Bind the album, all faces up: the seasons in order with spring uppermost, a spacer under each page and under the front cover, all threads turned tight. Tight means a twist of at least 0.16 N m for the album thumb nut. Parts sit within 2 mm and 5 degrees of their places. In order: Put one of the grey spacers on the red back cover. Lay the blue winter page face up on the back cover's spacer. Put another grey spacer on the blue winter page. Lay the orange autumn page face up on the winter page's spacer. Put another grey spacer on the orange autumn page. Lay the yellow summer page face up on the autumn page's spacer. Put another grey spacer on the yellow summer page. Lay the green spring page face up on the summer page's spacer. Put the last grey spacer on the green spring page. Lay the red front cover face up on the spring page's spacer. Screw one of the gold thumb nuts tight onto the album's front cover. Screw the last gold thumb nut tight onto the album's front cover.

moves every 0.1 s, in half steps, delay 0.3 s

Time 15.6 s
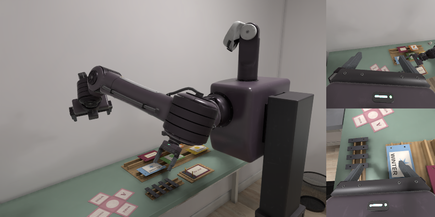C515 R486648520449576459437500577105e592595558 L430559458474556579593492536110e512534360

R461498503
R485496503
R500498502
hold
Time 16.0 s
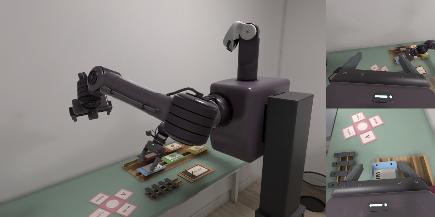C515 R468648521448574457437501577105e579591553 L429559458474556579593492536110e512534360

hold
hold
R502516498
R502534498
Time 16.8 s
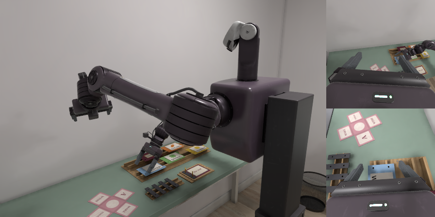C515 R466653521448574458437500578105e576592551 L430559458474556579593492536110e512534360

hold
R504498501500500500481
hold
hold
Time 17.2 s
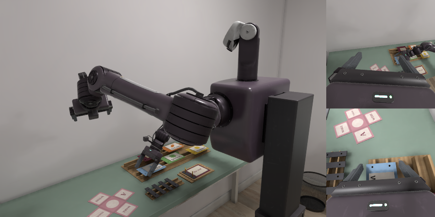C515 R466656521448574458437500578105e576592550 L430559458474556579593492536110e512534360

hold
hold
hold
R502494498
R504474499
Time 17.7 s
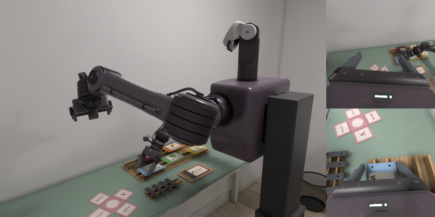C515 R466656521448574458437500578090e576592550 L430559458474556579593492536110e512534360

R510454500500500500496
R535458498502500498500e525504517
R562472495505500497500
R589488494505500495500
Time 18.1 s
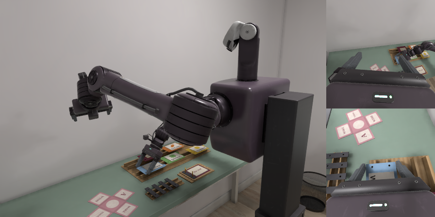C515 R467651521448574458437500578089e577591552 L429559458474556579593492536110e512534360

R607496493506500491500
R613500494506500491500
R613502492506498491500
R611502492506498491500
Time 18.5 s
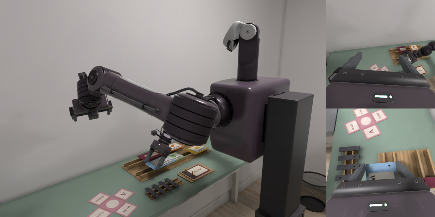C515 R484647520451578461438499578089e592595558 L430559458474556579593492536110e512534360

R611502494506500491500
R609502493506500491500
R603502492506500491500
R578508494505498493500
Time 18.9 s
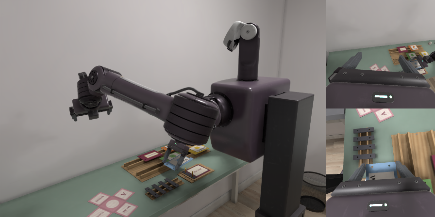C515 R509648518456583465437500578089e610595563 L430559458474556579593492536110e512534360

R549514497503498496500
R525512498
R508506499
R502502500
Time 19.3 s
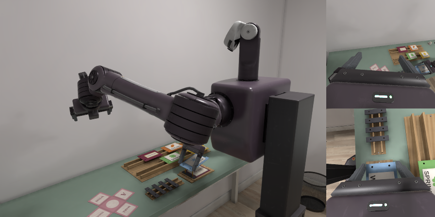C515 R526649517460586468437500578089e623594564 L430559458474556579593492536110e512534360

hold
hold
hold
R502502500
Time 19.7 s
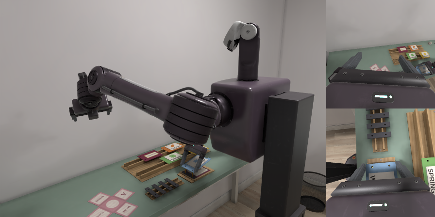C515 R527650517461586468437500578089e624594564 L430559458474556579593492536110e512534360

R502506500500502500500
R502508500
R504510501
R502510498
R502508498
R504506501
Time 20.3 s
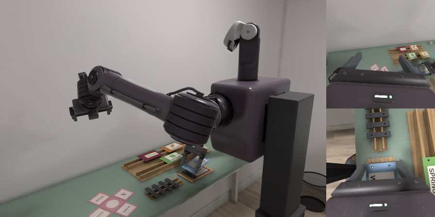C515 R527652517461586468437500578089e624595563 L430559458474556579593492536110e512534360

R508504503
R506504503495500505500
R504504501492500511500
R502504500489500514500
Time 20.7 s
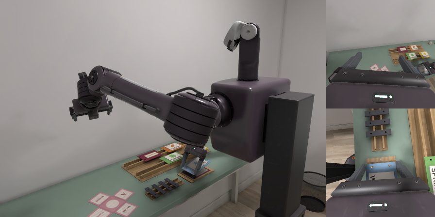C515 R527654517460586468438500578089e625595563 L430559458474556579593492536110e512534360

R502504498489500516500
R500506498489500514500
R500508500490500512500
R502508500492500509500
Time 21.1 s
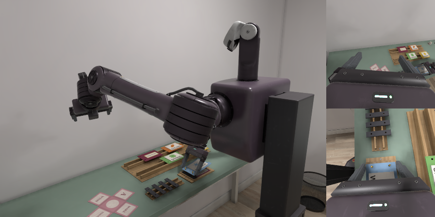C515 R527655517455582464437500578089e630595562 L430559458474556579593492536110e512534360

R504508501
R502508498
R502508498
R502506500
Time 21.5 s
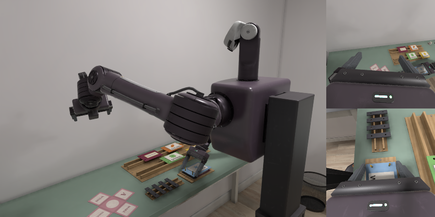C515 R527657517448574458437500578089e636596560 L430559458474556579593492536110e512534360

hold
hold
hold
R502502500500500500510
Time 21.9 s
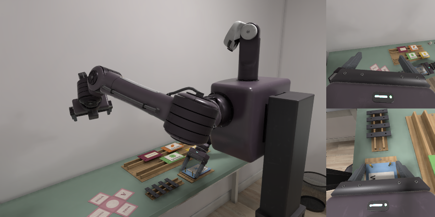C515 R527658517447574458437500578089e636596559 L430559458474556579593492536110e512534360

hold
hold
hold
hold
hold
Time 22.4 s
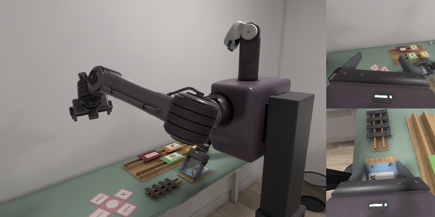C515 R527658517447574458437499578099e637596559 L430559458474556579593492536110e512534360

R502494498500500500506
R502474498
R500456498
R492452490
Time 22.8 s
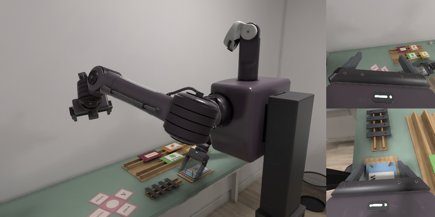C515 R527658517448574458437500578105e636596559 L430559458474556579593492536110e512534360

R476462477500500498500
R454482461502500498500
R438498448503500496500
R430504440503500496500
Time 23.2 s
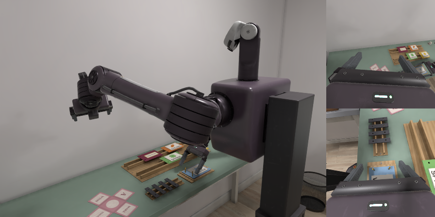C515 R524649515448574458437500578105e633595561 L430559458474556579593492536110e512534360

R433506441505500497500
R448504452e425522474
R463500467502500498500
R483500483
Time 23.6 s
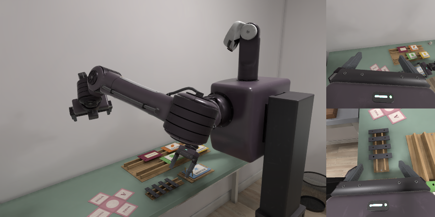C515 R511650504450576459437500578105e618600559 L429559458474556579593492536110e512534360

R495500495
hold
hold
R502498498
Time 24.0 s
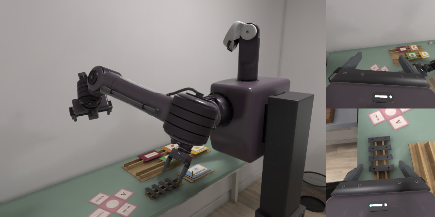C515 R503650498451578461437500578105e606603556 L430559458474556579593492536110e512534360

hold
R502502498
R504518501
R504532501
R502534500
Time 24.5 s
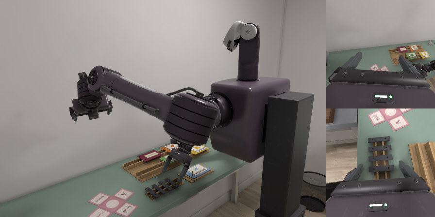C515 R503650498451578461437500578105e606603555 L430559458474556579593492536110e512534360

R502528498
hold
R502502500
R502498500500500500481
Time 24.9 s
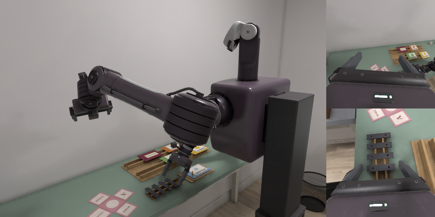C515 R503656498451578461437500578105e607605554 L430559458474556579593492536110e512534360

hold
R502498500
hold
hold
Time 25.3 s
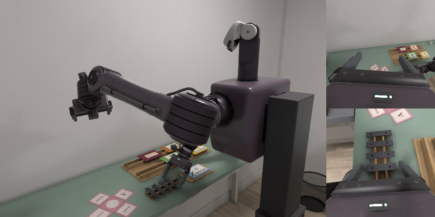C515 R503658498451578460437500578105e607605554 L430559458474556579593492536110e512534360

R502484500
R502462500500500502496
R511452506502500500500
R524454515503500496500
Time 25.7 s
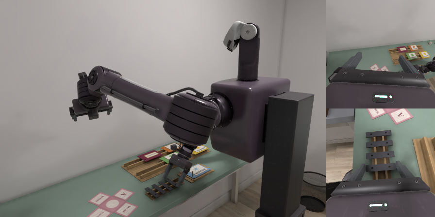C515 R503657498451578460437500578090e606605554 L430559458474556579593492536110e512534360

R543466532506500491500
R564488550511500486500
R575500558513500486500
R576502561511498486500
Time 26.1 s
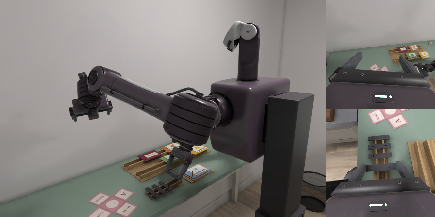C515 R508648502453580463437500578089e608601558 L429559458474556579593492536110e512534360

R564506550511498486500
R545512533508500489500
R525514517
R511508506
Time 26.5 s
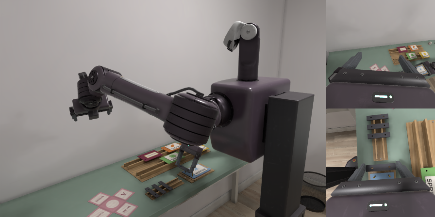C515 R523648514462588470437500578089e617595564 L430559458474556579593492536110e512534360

R504504501
hold
hold
hold
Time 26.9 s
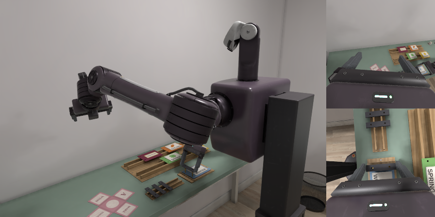C515 R526650516464589471437500578089e619594564 L429559458474556579593492536110e512534360

R502500500
R502506500
R502510498
R504510499
R502508500
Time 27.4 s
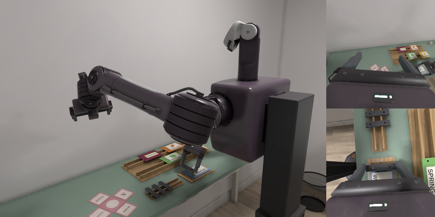C515 R526651517464589471437500578089e619594564 L430559458474556579593492536110e512534360

R500508500
R502506500
R508506503
R508504501498500502500
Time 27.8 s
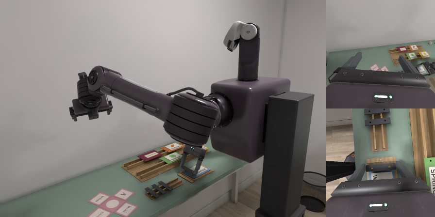C515 R526653516464589471437500578089e620595563 L430559458474556579593492536110e512534360

R506504501495500507500
R504504501492500513500
R502504500487500516500
R502506498487500516500
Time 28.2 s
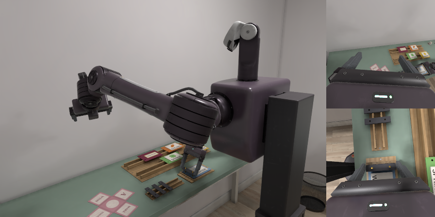C515 R526655517462587469437500578089e623596563 L429559458474556579593492536110e512534360

R500506498489500514500
R500506500492500511500
R502506500
R502508500
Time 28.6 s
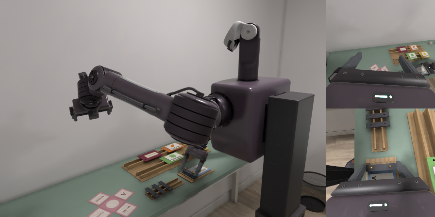C515 R527656517453580463437500578089e630596561 L430559458474556579593492536110e512534360

R502508498
hold
hold
R504502499500500500510
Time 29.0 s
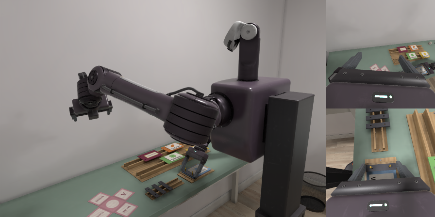C515 R526658517451578460437500578089e633597560 L429559458474556579593492536110e512534360

hold
hold
hold
R502496500502500500506
R502476500
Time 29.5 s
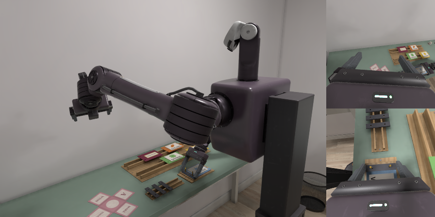C515 R526658517451577460437500578089e633597560 L430559458474556579593492536110e512534360

R499456504
R495452517
R488460534498500502500
R479478559
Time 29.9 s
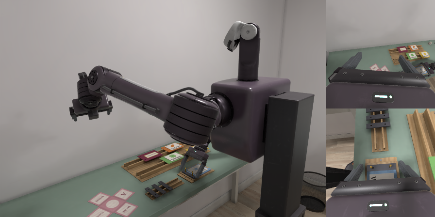C515 R526656517451578461437500578105e633596561 L430559458474556579593492536110e512534360

R471492580
R465498589500500502500
R465498593
R465498593498500502500
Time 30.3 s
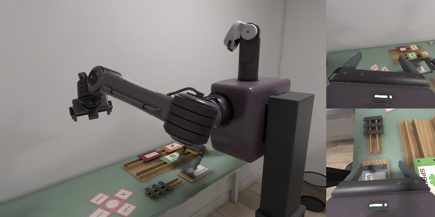C515 R523648525451577460437500578105e631593564 L430559458474556579593492536110e512534360

R465498593
R465498593500500502500
R467498594
R467498594500500502500
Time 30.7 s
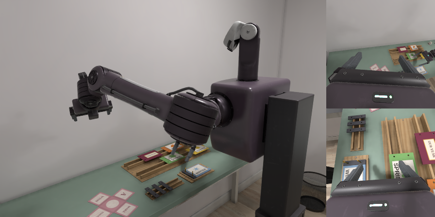C515 R514648548450576459437501578105e621589567 L430559458474556579593492536110e512534360

R465498593
R465502589
R468502586500502502500e401450496
R475500573e404446491
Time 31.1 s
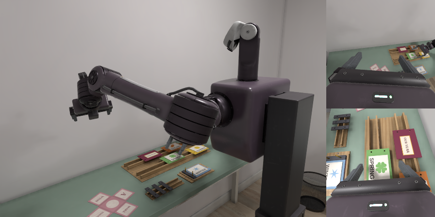C515 R507648566449575458437500577105e611585569 L430559458474556579593492536110e512534360

R483496558e412456482
R494496533e444476482
R499496514e475486491
hold
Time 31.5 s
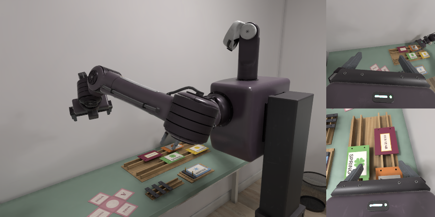C515 R499648584448574457437501577105e591575568 L429559458474556579593492536110e512534360

hold
hold
hold
hold
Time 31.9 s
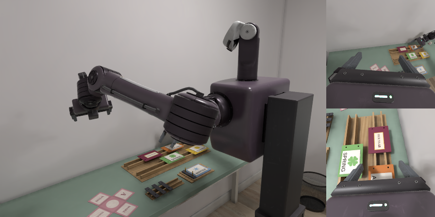C515 R498648589448574458437500578105e585571566 L430559458474556579593492536110e512534360

hold
R507498497
R507498495
hold
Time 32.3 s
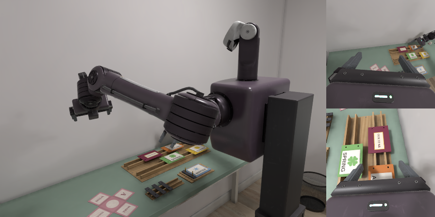C515 R498648589448575458437500578105e585571566 L429559458474556579593492536110e512534360

hold
hold
R503516496
R503532494e482510489
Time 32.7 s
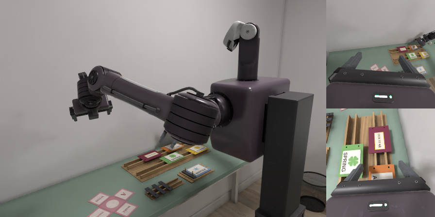C515 R498648589448574458437500578105e586571567 L430559458474556579593492536110e512534360

R501534494e488510490
R503526496e491508492
R505514497e493504495
Re494500497
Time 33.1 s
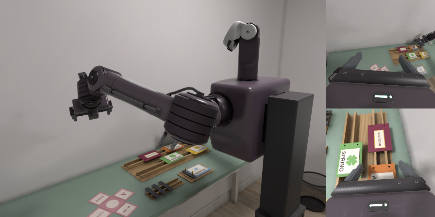C515 R498653588448575458437500578105e584573566 L429559458474556579593492536110e512534360

hold
R503498496500500500481
hold
hold
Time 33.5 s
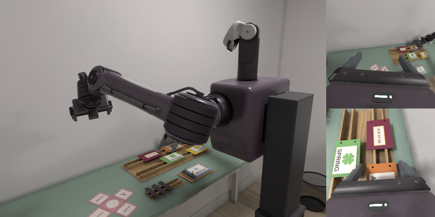C515 R498656588448575458437500578105e584573565 L430559458474556579593492536110e512534360

R504498499
hold
hold
R504494499
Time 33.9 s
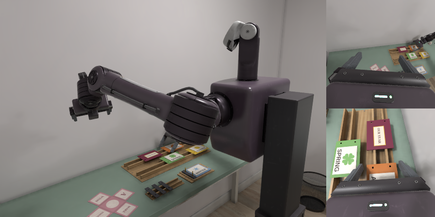C515 R498656588448575458437500578091e583573565 L429559458474556579593492536110e512534360

R505476497500500500496
R508458491e534480525
R515460474e557484531
R525470454502500498500
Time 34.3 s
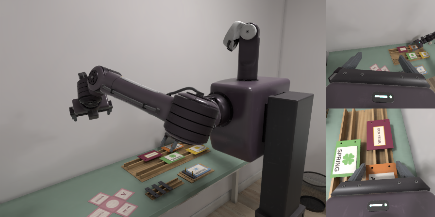C515 R498654588448575458437500578090e585572566 L429559458474556579593492536110e512534360

R533484429505500497500
R539494411505498495500
R540498404503498494500
R540498404503500494500
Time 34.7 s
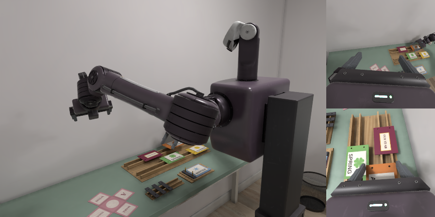C515 R502648579450577460438500578089e602571573 L430559458474556579593492536110e512534360

R540500404505500495500
R540500406505498495500
R542500406503498492500
R544500404503500492500e521518494
